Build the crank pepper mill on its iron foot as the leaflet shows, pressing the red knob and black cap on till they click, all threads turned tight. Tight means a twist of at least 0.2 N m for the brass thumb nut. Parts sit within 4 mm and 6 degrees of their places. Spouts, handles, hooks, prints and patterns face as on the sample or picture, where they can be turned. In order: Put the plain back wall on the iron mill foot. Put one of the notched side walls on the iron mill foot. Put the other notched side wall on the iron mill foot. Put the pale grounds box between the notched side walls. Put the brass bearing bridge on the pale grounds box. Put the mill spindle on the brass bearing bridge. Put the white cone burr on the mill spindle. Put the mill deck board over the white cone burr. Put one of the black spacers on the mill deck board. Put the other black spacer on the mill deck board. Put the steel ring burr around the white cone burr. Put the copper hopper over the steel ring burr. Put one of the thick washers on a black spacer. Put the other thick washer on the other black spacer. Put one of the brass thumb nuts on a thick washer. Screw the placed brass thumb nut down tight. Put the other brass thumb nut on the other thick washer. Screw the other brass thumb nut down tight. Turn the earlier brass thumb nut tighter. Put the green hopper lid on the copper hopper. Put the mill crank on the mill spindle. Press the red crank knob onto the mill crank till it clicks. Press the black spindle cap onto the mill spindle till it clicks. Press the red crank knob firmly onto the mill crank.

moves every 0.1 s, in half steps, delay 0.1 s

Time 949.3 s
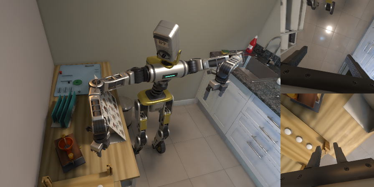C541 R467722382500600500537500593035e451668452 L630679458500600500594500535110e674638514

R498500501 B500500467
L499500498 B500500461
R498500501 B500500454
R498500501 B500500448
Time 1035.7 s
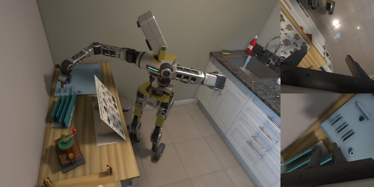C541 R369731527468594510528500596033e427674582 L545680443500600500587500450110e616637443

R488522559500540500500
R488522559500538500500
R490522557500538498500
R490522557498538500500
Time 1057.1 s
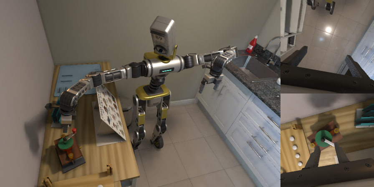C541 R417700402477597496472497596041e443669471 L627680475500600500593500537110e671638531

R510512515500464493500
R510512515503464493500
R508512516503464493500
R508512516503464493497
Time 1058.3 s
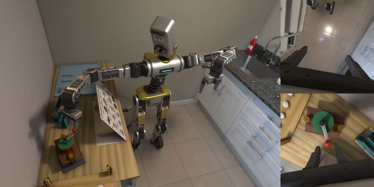C541 R423710412495599491413500549038e436673486 L627680475500600500593500537110e671638531

R500508500
R500502500500500500500
R500500500
hold
R500502500498502501500
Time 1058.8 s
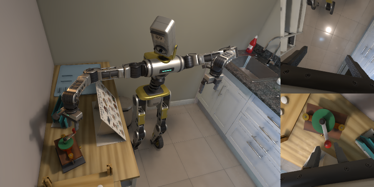C541 R423712412495600492412500547038e436673486 L627680475500600500593500537110e671638531

R498510501498510501500
R497518502497516499500
R498526501499514498500
R500528500500508500500
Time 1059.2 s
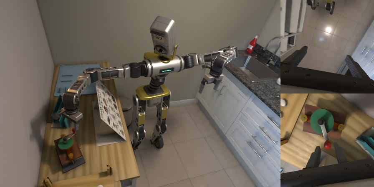C541 R423714412494599491415500552038e436674488 L627680475500600500593500537110e671638531

R500524500
R500516500
hold
hold
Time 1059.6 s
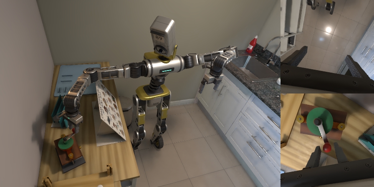C541 R423719412494599491417500555038e435674488 L627680475500600500593500537110e671638531

hold
R500500500500500500462
hold
hold
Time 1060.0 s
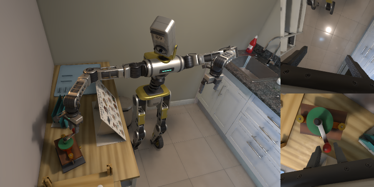C541 R423719412494599491417500555024e435674488 L627680475500600500593500537110e671638531

hold
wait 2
R499498498505500497500
R497494499511498495500
R499494498513498494500
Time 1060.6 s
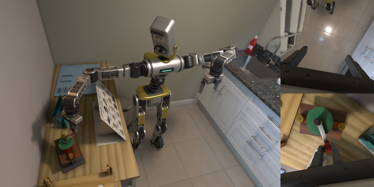C541 R422719412496600493416500555023e436674487 L627680475500600500593500537110e671638531

R499496498511498495500
R500498500503498498500
R501502502497498502500
R501504502492500503500
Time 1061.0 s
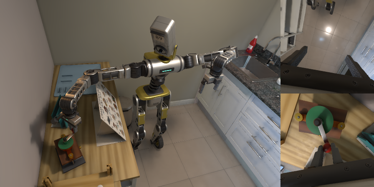C541 R422718412498600499416499554023e437673483 L627680475500600500593500537110e671638531

R501504502492500503500
hold
hold
hold
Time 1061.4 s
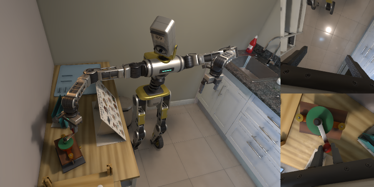C541 R422719412496600495416500554023e436673486 L627680475500600500593500537110e671638531

R500500500500500500510
hold
hold
hold
R500494500
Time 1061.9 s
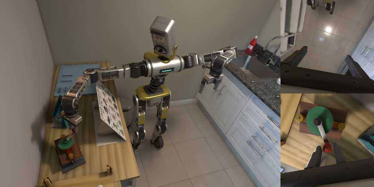C541 R423719413496600495416500554033e436673486 L627680475500600500593500537110e671638531

R500482500
R501462502
R502444503
R514432515501500502513
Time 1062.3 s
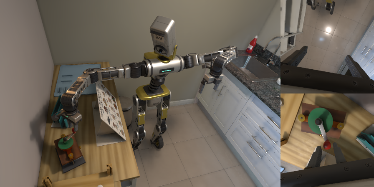C541 R423713413496600494416500554033e436673486 L627680475500600500593500537110e671638531

R534428531
R540434541500500500524
R535450537
R529460531
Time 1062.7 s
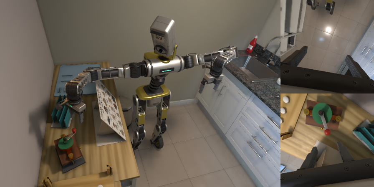C541 R429699419496600494416500553057e436673488 L627680475500600500593500537110e671638531

R526466526502500499503
R523472521e497486514 Le500500500
R517480515e498480515
R508490509
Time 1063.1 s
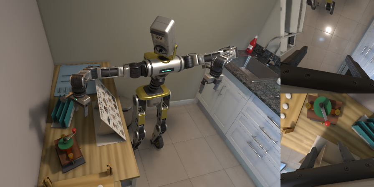C541 R434692424496600494416500554060e435672491 L627680475500600500593500537110e671638531

R504496502500500500500
R500500500
hold
hold
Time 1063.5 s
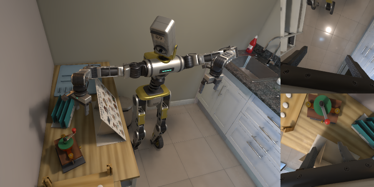C541 R435691425496600495416499554060e434670492 L627680475500600500593500537110e671637531

hold
hold
hold
hold
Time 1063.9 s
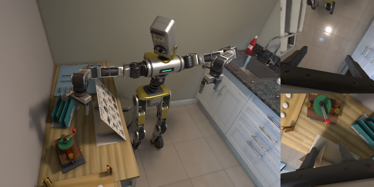C541 R435691425496600495416499554060e434670492 L627680475500600500593500537110e671638531

hold
hold
hold
hold
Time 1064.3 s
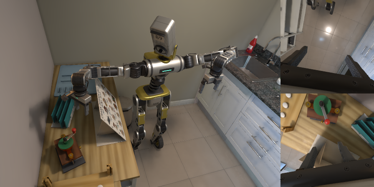C541 R435691425496600495416499554060e434670492 L627680475500600500593500537110e671638531

done
